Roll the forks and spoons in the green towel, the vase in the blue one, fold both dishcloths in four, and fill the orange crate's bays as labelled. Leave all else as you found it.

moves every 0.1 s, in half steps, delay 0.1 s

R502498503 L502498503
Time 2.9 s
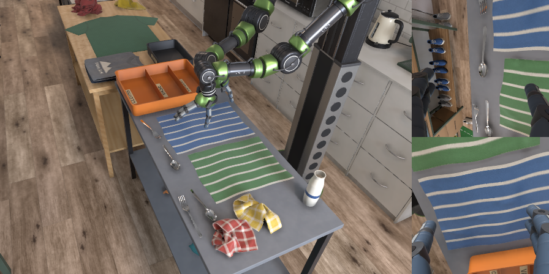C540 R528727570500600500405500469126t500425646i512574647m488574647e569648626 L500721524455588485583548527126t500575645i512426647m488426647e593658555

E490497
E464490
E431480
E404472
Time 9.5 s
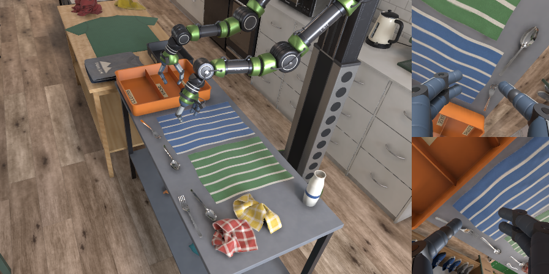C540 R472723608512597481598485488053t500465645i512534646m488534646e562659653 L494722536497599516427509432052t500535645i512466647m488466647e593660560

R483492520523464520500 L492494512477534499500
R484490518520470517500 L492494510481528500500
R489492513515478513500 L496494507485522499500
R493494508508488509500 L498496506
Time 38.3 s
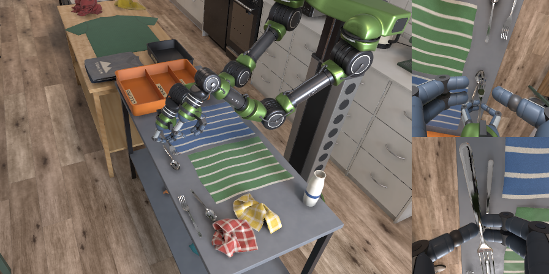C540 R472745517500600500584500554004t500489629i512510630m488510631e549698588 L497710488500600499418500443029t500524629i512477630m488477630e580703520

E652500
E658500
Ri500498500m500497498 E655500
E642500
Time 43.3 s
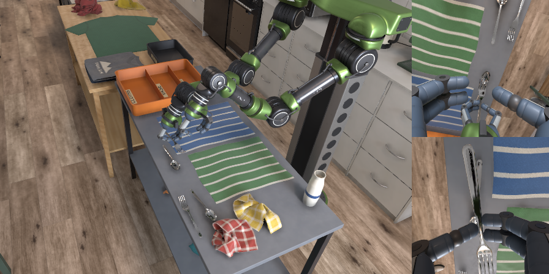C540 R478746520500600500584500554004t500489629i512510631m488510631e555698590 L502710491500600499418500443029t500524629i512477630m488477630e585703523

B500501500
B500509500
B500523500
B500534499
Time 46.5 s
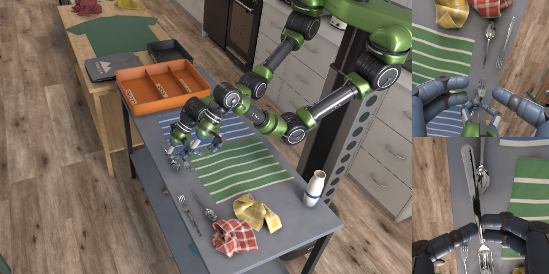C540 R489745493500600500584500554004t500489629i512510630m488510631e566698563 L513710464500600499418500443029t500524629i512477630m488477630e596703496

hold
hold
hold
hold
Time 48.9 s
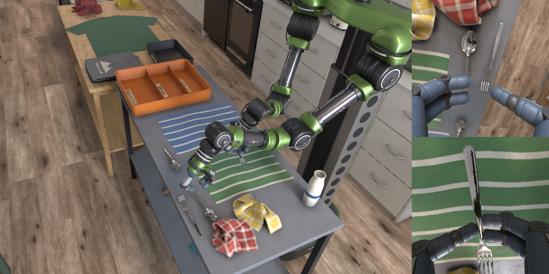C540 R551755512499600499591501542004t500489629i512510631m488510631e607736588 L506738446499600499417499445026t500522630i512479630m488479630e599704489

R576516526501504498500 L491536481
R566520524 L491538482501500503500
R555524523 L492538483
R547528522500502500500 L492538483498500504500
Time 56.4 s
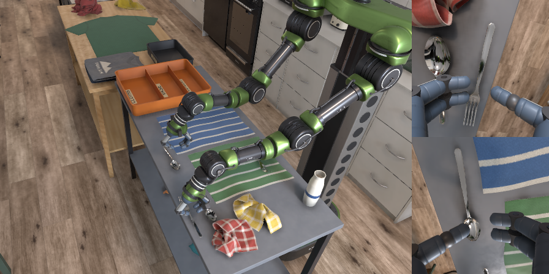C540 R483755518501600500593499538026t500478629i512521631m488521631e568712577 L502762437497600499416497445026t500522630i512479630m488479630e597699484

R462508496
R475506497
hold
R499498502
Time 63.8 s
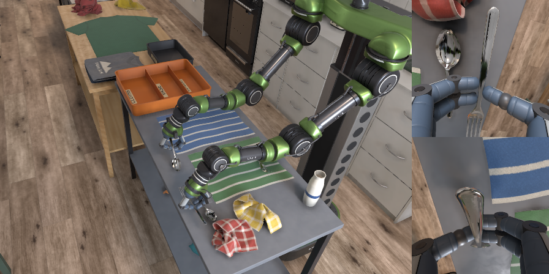C540 R479760521500600500592500539000t500494628i512504630m488504630e566716577 L504760442496600498416496445004t500511628i512490630m488490630e600710487

hold
R500502500 L506492534500502500500
R501508498 L511488567501504498500
R499514497 L515484591499506497500
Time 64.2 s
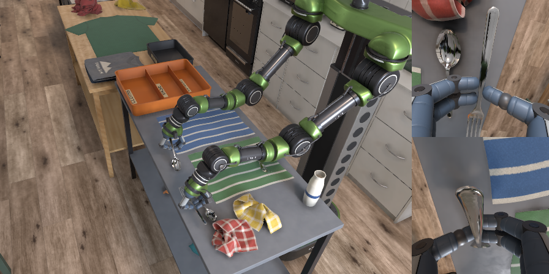C540 R479760521500600500592500539000t500494628i512504630m488504630e565716577 L504759443496600499416496446004t500511628i512490630m488490630e600710488

R499516497 L517484596499506497500
R499514497 L517484596501506498500
R499514497 L518486594502506496500
R499514497 L516486593502506496500
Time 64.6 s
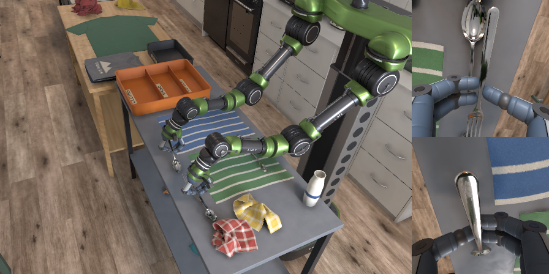C540 R478763520500600500592500539000t500494628i512504630m488504630e565715577 L506757459497600498414497449004t500511628i512490630m488490630e604718496

R499514497 L518486594502506496500
R499514497 L522486592
R499514497 L529486586501504498500
R501512498 L542490577501504498500
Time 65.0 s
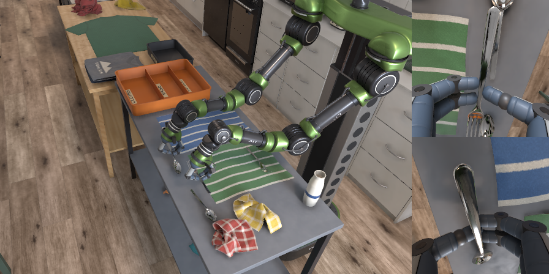C540 R477766520500600500592500539000t500494628i512504630m488504630e565714577 L509755476499600499413499452004t500511628i512490630m488490630e607723504

R503512499 L552492568501504498500
R503510499 L564496561
R503510499 L572498553
R501508498 L578500551500502500500
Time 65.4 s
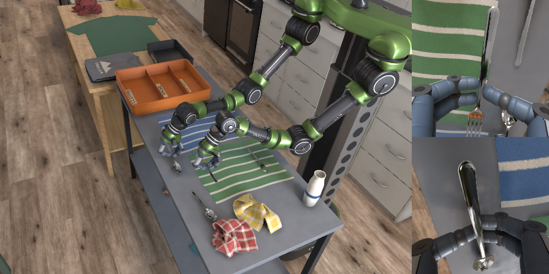C540 R477768519500600500592500539000t500494628i512504630m488504630e564714576 L518753488499600499412499453004t500511628i512490630m488490630e613729509

R501508498 L576498551500504500500
R501508498 L578500551
R503510499 L576500551
R503508499 L578500551501502498500
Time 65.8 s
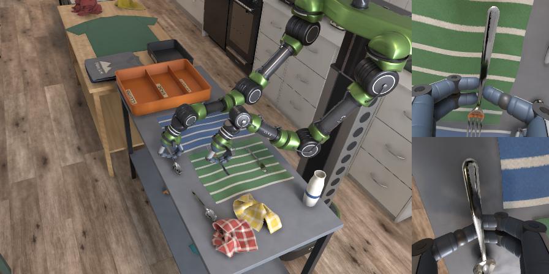C540 R477770519500600500592500539000t500494628i512504630m488504630e564713576 L531753497499600499411499455004t500511628i512490630m488490630e624737514

R503506499 L578500550
R501504498t500497500i500503500m500503500 L582504547
Rt500490501i500511501m500511501 L583506545
R502500501t500486501i500514500m500514500 L584508543
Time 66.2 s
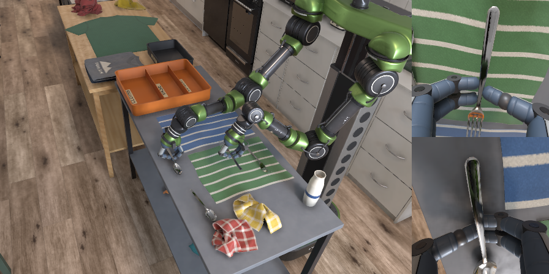C540 R477772518500600500592500539000t500493628i512504630m488504630e564713576 L545754506499600499410499456004t500511628i512490630m488490630e636742517

Ri500513500m500513500 L584508541
Rm500508500 L587510540
R502498501 L587510540
Rt500499500 L582510538
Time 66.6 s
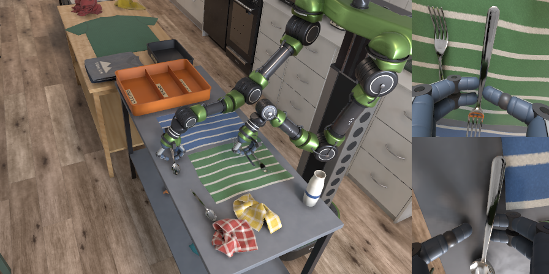C540 R477772518500600500592500539021t500480630i512518630m488518630e564713576 L560756514499600499410499456004t500511628i512490630m488490630e649746519

R502496501 L573512534
L558516527
R502494501 L544518520
L531520514
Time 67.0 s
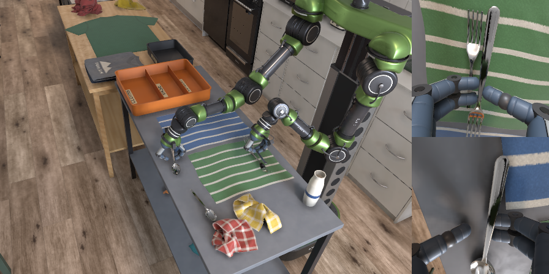C540 R477772518500600500592500539024t500479630i512520631m488520631e564713575 L573758519499600499410499456004t500511628i512490630m488490630e662748519

R502494501 L524520511
R502494501 L518522508
R502492501 L516522508
L511514505
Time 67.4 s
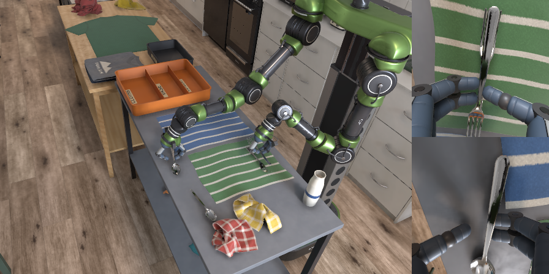C540 R477771518500600500592500539024t500479630i512520631m488520631e564713575 L577762522500600499410499456004t500511628i512490630m488490630e668748518

hold
hold
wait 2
R502500501 L502504501502502501500
R502502501 L502510501
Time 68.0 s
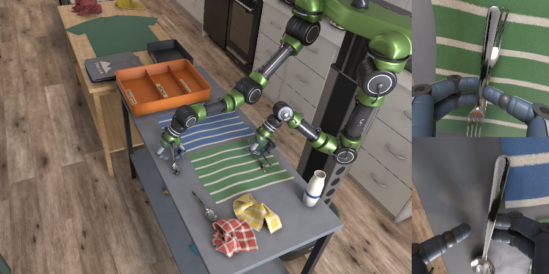C540 R477771518500600500592500539024t500479630i512520631m488520631e564713575 L579764522500600499410500456004t500511628i512490630m488490630e670748518

R502504501 L502516501500504500500
R502504501 L502516501
R502504501 L502516501
R500504500 L502516501500502500500
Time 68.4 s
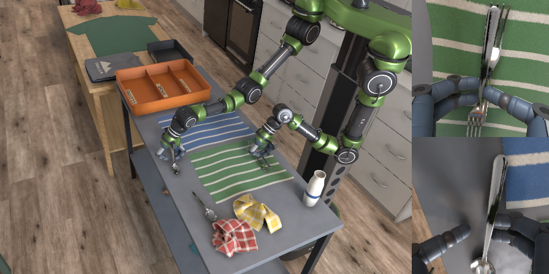C540 R477772518500600500592500539024t500479630i512520631m488520631e564712575 L579766522500600500409500458004t500511628i512490630m488490630e671748518

R500504500 L502516501500504500500
R502504501 L502514501
hold
L500504500
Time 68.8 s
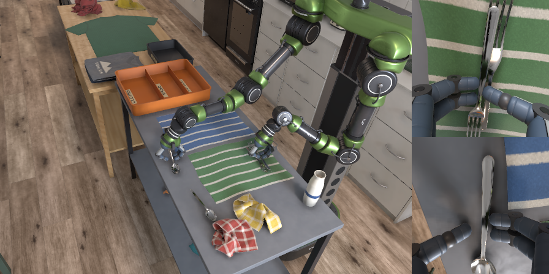C540 R476772518500600500592500539023t500480629i512520631m488520631e563712575 L579769522500600500409500459004t500511628i512490630m488490630e673748517

Rt500499501
Rt500494501i500504500m500504500 Lt500498499i500501500m500502499
Rt500484501i500512500m500512500 Lt500499500m500501500
Rt500482501 Lt500501500i500499500m500499500
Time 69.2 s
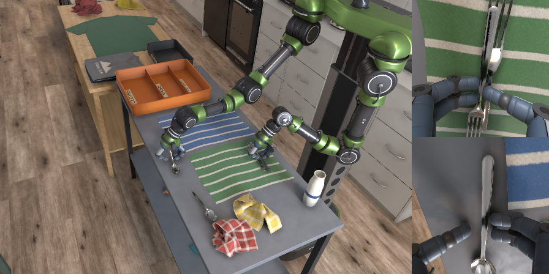C540 R477772518500600500592500539026t500478629i512522631m488521631e563712575 L579770522500600500409500459004t500511628i512490630m488490630e673748517

R501504503t500484500 Lt500502500i500498500m500498500
Rt500489500 Lt500504500i500496500m500496500
Lt500505500i500495500m500495500
Rt500495501m500501500 Lt500506500i500493500m500493500
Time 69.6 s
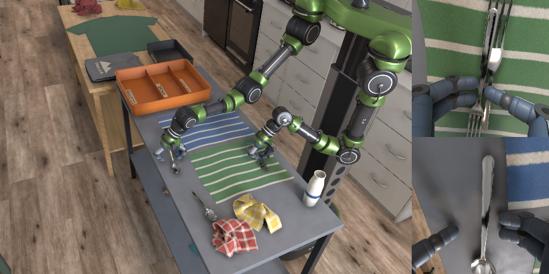C540 R476773518500600500592500539051t500464629i512531630m488531630e563712575 L579770522500600500409500459010t500514629i512487630m488487631e673748517

Rt500496501 Lt500506501
Rt500497501
hold
Rt500498501
Rt500499502
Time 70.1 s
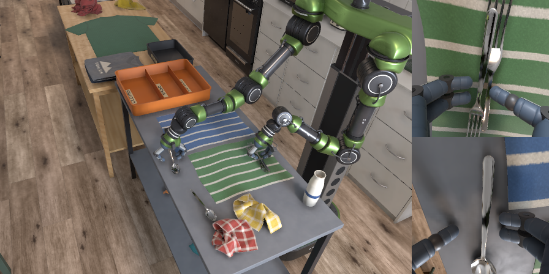C540 R476772518499600500592501539051t500464629i512531630m488532630e563712575 L579770522500600500409500459022t500521629i512481630m488481631e673748517

Rt500500502
hold
Rt500501501
Rt500501501
Rt500501501
Rt500502501
R505504503 L501498503
R505496503 L501492503
R506488501t500502500 L502484501
R504480500t500502500 L502478501
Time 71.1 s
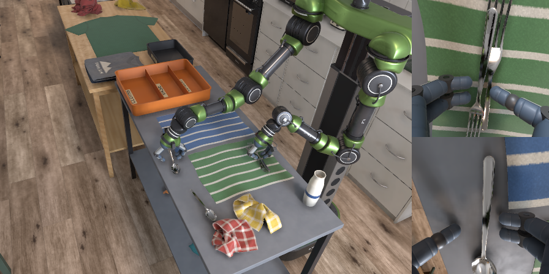C540 R476772518500600500592500539049t500466630i512531630m488532630e563712575 L578769522500600500409500459023t500521629i512481630m488481631e673748517

R503474497t500501499 L502476501
R504472495500502500500 L500474500
R505470494500504500500 L496472498
R508468493500508500500 L491468496
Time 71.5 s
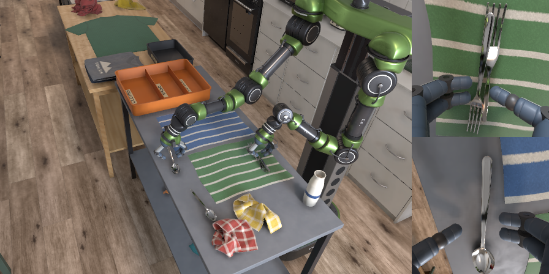C540 R477768517500600500592500539047t500468630i512531630m488532630e563712575 L578765522500600500409500459023t500521629i512481630m488481631e671748518

R509464491500510500500 L484464492
R510462489500512500500 L480462491
R510462489500514500500 L476462489
R509474491 L484472492
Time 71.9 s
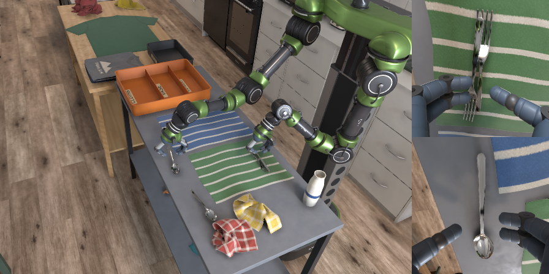C540 R478762515500600500594500533047t500468630i512531630m488532630e564711573 L575759521500600500409500459023t500521629i512481630m488481631e665748519

R504486495500506500500
hold
hold
hold
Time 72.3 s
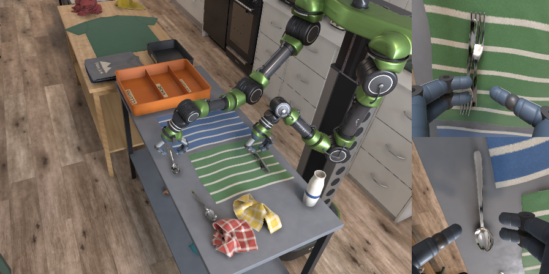C540 R478760514500600500596500529047t500468630i512531630m488532630e564710572 L574756520500600500409500459023t500521629i512481630m488481631e661748519

Rt500499500
Rt500494506i500505506m500505506
Rt500481514i500518514m500518514
Rt500467516i500533516m500532516
Rt500468510i500535509m500535509
Ri500523503m500523503
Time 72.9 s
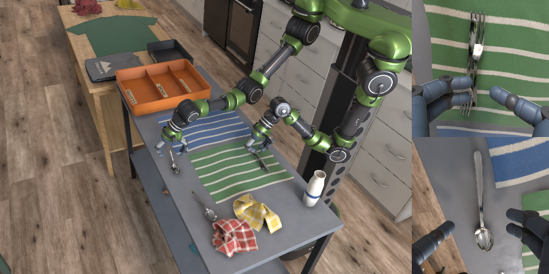C540 R478760514500600500596500529084t500449643i512550644m488550644e564710572 L573756520500600500409500459023t500521629i512481630m488481631e661748519

Rt500488499i500511499m500511499
Ri500503500m500503500
Ri500501500m500501500
hold
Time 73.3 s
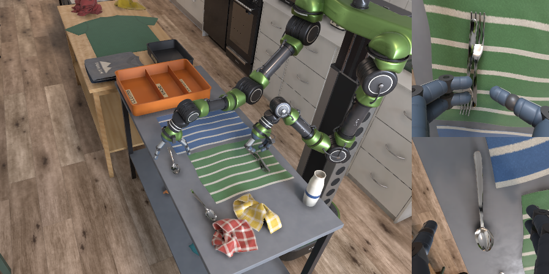C540 R478760514500600500596500529126t500426645i512574646m488573646e564710572 L573756520500600500409500459023t500521629i512481630m488481631e661748519

Lt500507506i500493506m500494506
Lt500524516i500477516m500477515
Lt500542517i500457517m500458517
Lt500543510i500453509m500453509
hold
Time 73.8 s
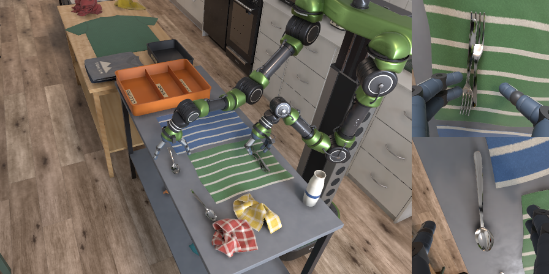C540 R478760514500600500596500529126t500425645i512574647m488574647e564710572 L573756520500600500409500459067t500543645i512459646m488459646e661748519

Lt500516498i500484498m500484498
hold
hold
Rt500505500i500496500m500496500 L481496489t500497500i500504500m500504500
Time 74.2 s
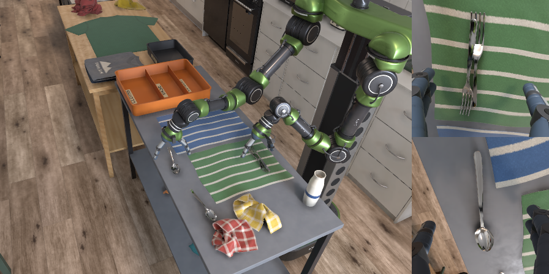C540 R478760514500600500596500529126t500425645i512574647m488574647e564710572 L573756520500600500409500459126t500574646i512426647m488427647e661748519

Rt500513500i500488500m500488500 L460494477t500488500i500512500m500512500
Rt500512500i500488500m500488500 L444492468500498500500
Rt500512500i500489500m500489500 L440492463t500490499i500510499m500510499
Rt500512500i500489500m500489500 L440492463499496502500t500490499i500510499m500510499
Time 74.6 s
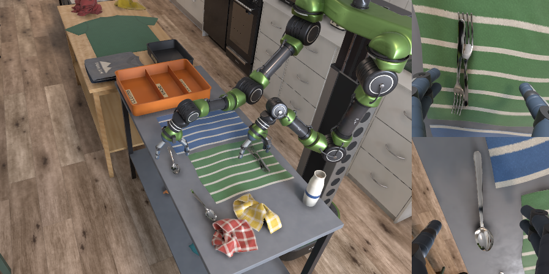C540 R478760514500600500596500529111t500435646i512564647m488564647e564710572 L568756517500600500409500459111t500565646i512436647m488437647e656747519

Rt500512500i500489500m500489500 L442490464t500489500i500511500m500511500
Rt500512500i500489500m500489500 L443490465t500489500i500512500m500512500
Rt500512500i500489500m500489500 L443490465500498500500t500488500i500512500m500512500
Rt500512500i500489500m500489500 L441492466t500489500i500512500m500512500
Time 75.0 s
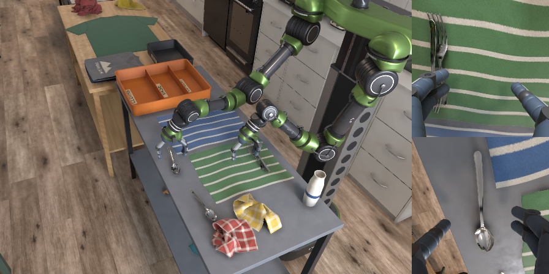C540 R478760514500600500596500529085t500449646i512551647m488551647e564710572 L557754510500600500410500457087t500553646i512449647m488449647e646745518

Rt500512500i500489500m500489500 L442490464499498502500t500489500i500512500m500512500
Rt500512500i500488500m500488500 L442490464499498502500t500488500i500512500m500512500
Rt500512500i500488500m500488500 L442490464t500488500i500512500m500512500
Rt500512500i500488500m500488500 L441492466500498500500t500488500i500512500m500512500
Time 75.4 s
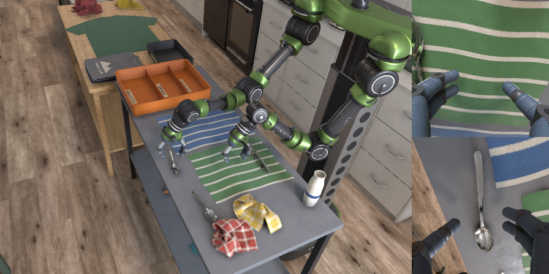C540 R478760514500600500596500529058t500464646i512538647m488538647e564710572 L546753503500600500410500456059t500539646i512463647m488463647e636742516

Rt500511500i500487500m500487500 L443492467500496500500t500488500i500512500m500512500
Rt500506500i500494500m500494500 L443492465t500497499i500502499m500503499
Rt500503500i500494500m500494500 L442490464499498502500t500494498i500505499m500505499
Rt500504499i500497499m500497499 L442490464499498502500t500499500i500501500m500501500
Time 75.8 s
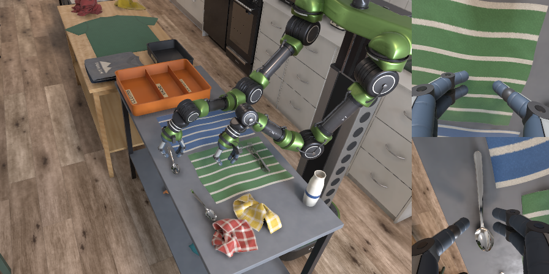C540 R478760514500600500596500529031t500476646i512525647m488524647e564710572 L535752497501600500411501455034t500526646i512475647m488476647e626738513

Rt500506498i500495498m500495498 L443490465t500495500i500504500m500503500
Rt500501500i500498500m500499500 L446492464499498502500t500495499i500503499m500504499
Rt500498501 L451494462499498502500t500500501i500500501m500501500
Rt500497501i500501501 L462496458t500498500i500502500m500503500
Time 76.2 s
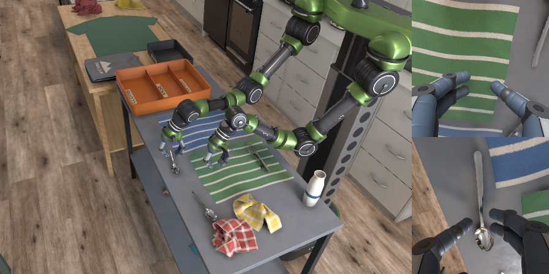C540 R478760514500600500596500529023t500481645i512520646m488521646e564711572 L525750491500600500411500454027t500522645i512478646m488478646e617732510

L475500455499498502500t500501501i500501501m500500501
L485502451499496502500t500497499m500501500
L490504449t500501500m500499500
L493506448
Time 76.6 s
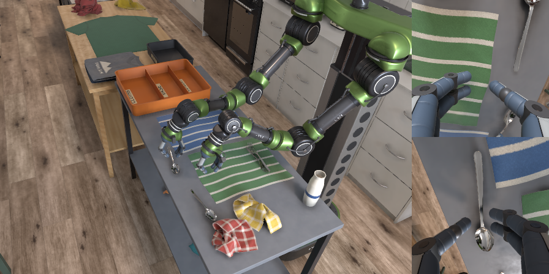C540 R478760514500600500596500529027t500478646i512521647m488522647e564711572 L519751483500600500412500453026t500522645i512479647m488479646e613728507

L493506448500498500500
L493506448
L493504448500496500500
L495506449
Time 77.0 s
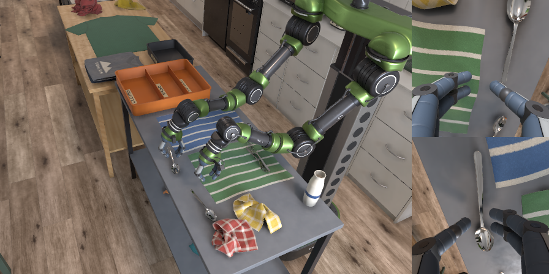C540 R478760514500600500596500529027t500478646i512521647m488522647e564711572 L517752473500600500413500451027t500522645i512479647m488479646e611726503

L493506448
L493506448499498502500
L495506449
L495508454499498502500
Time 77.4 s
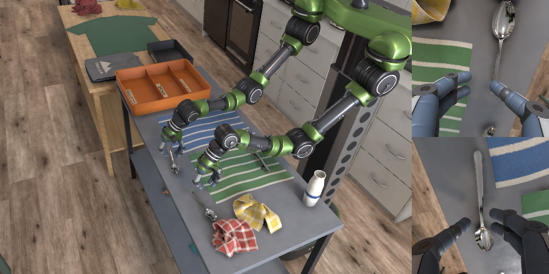C540 R478760514500600500596500529027t500478646i512521647m488522647e564711572 L515753464500600500413500450027t500522645i512479647m488479646e609724498

R504498502 L495508458500498500500
R504500502 L495510467500498500500
R504502502 L498512477
R502502501 L500514485
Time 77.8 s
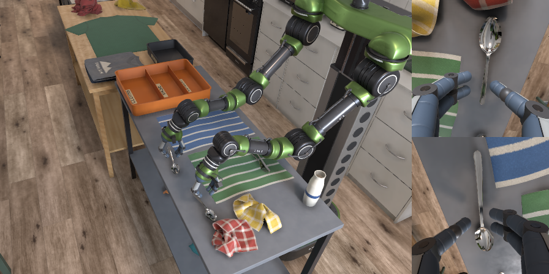C540 R478760514500600500596500529027t500478646i512521647m488522647e564711572 L514755456500600500414500449027t500522645i512479647m488479646e608722495

R502504501 L502516490
L503518493
R502504501 L501518494
R502504501 L501516494
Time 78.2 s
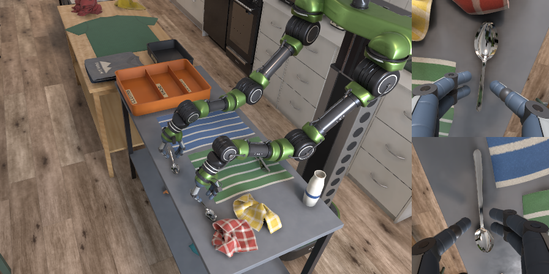C540 R478761514500600500596500529027t500478646i512521647m488522647e564711572 L514758453500600500414500449027t500522645i512479647m488479646e608721494

R504504502 L501516494
L502510496
L503504499
hold
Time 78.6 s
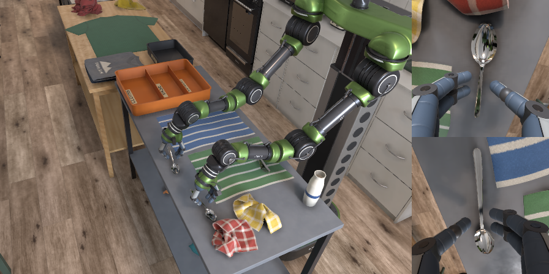C540 R479762514500600500596500529027t500478646i512521647m488522647e564711572 L514761452500600500414500449027t500522645i512479647m488479646e608721493

R501498503
hold
L502500501
R502504501 L502504501
R504508502 L502508501
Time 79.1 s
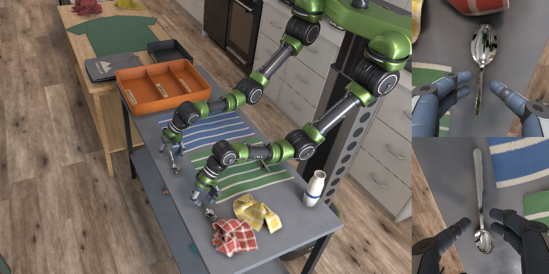C540 R478762514500600500596500529027t500478646i512521647m488522647e564711572 L514762452500600500414500449027t500522645i512479647m488479646e609721493

R504512502 L502512501
R503514503 L502514501
R501514503 L502514501
R501514503 L501512503
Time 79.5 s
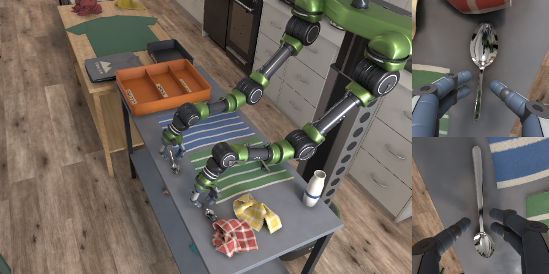C540 R479764514500600500596500529027t500478646i512521647m488522647e564711572 L514764452500600500414500449027t500522645i512479647m488479646e609722493

R502512501 L501512503
R502512501 L501512503
L502508501
L502504501
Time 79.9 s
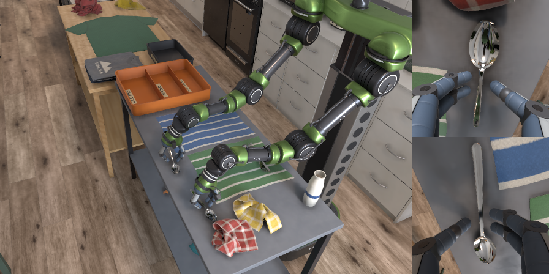C540 R478767514500600500596500529027t500478646i512521647m488522647e564711572 L514767452500600500414500449027t500522645i512479647m488479646e609722494

hold
R503498503
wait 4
Rt500505500i500495500m500495500 Lt500496500i500505500m500504500
hold
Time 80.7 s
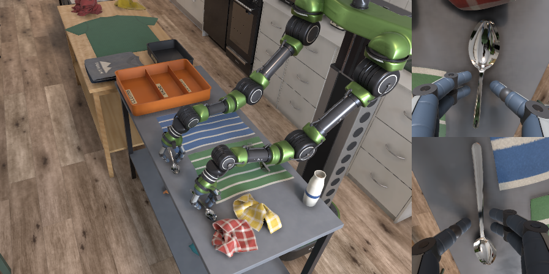C540 R479767514500600500596500529027t500478646i512521647m488522647e564711572 L514767452500600500414500449027t500522645i512479647m488479646e609722494

Rt500505500i500495500m500494500 Lt500496500i500505500m500504500
Rt500505500i500495500m500494500 Lt500496500i500506500m500504500
Rt500505500i500495500m500494500 Lt500496500i500505500m500504500
Rt500505500i500495500m500494500 Lt500496500i500506499m500504500
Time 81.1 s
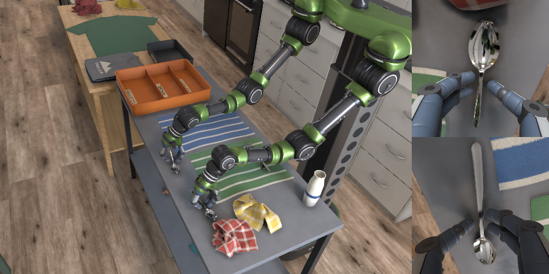C540 R479767514500600500596500529015t500484646i512516647m488516647e564711572 L514767452500600500414500449017t500518645i512485647m488483646e609722494

Rt500505500i500494500m500494500 Lt500496500i500506499m500504500
Rt500505500i500494500m500494500 Lt500496500i500505500m500504500
Rt500505500i500494500m500494500 Lt500496500i500504500m500504500
Rt500502499i500498499m500498499 Lt500496500i500504500m500504500
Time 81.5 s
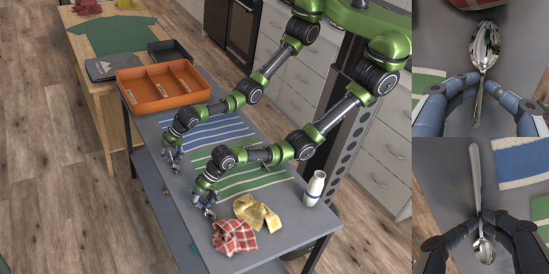C540 R479767514500600500596500529004t500489646i512510647m488509647e564711572 L514767452500600500414500449007t500513645i512491646m488488646e609722494

Rt500506497i500496497m500496497 Lt500501500i500499500m500504500
Rt500509495i500493496m500494496 Li500499500m500505500
Lt500496498i500503498m500501499
Lt500491497i500506498m500502498
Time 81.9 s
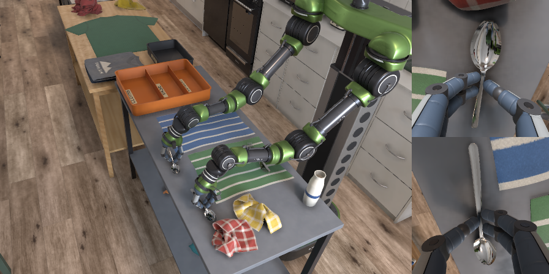C540 R479767514500600500596500529002t500490645i512510647m488509647e564711572 L514767452500600500414500449005t500513646i512491647m488491647e609722494

Rm500493497 Lt500489496i500508497m500503498
Lt500491497m500505498
Lt500493497m500507497
Li500508497
